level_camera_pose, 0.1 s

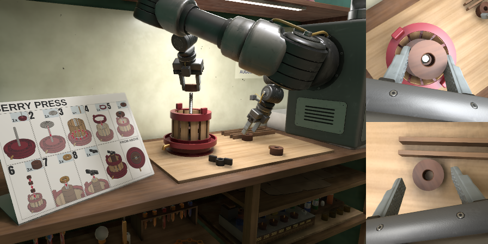R 320 308 1326, -34 87 37, 73 0 68, 72. L 34 95 1162, 15 86 48, 96 0 -29, 51. Base. Camera 1169, 0 20 98, 100 -2 0
R580577581466587537573500568072 L509524541515586548596500471051 B500500500

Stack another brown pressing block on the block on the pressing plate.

R579582583466587537573500568072 L509527541515586548596500471041
